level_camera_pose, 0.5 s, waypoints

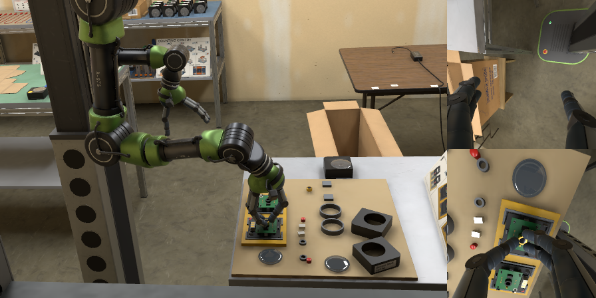R 60 774 1132, -2 100 0, -97 -2 -24, 5, tips 0 -12 144, 12 10 146, -12 9 146. L -171 731 1646, 33 94 -4, -94 34 11, 126, tips 0 75 145, 12 -74 147, -12 -74 147. Base. Camera 1762, -3 45 89, 100 6 0
R515693533498600500403498476005t500500500i500500500m500500500 L457683662533594496406534511126t500500500i500500500m500500500 B500500500

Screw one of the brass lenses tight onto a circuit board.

R515693534501600500428500431010t500497500i500503500m500503500 L457683661533594496406533511126
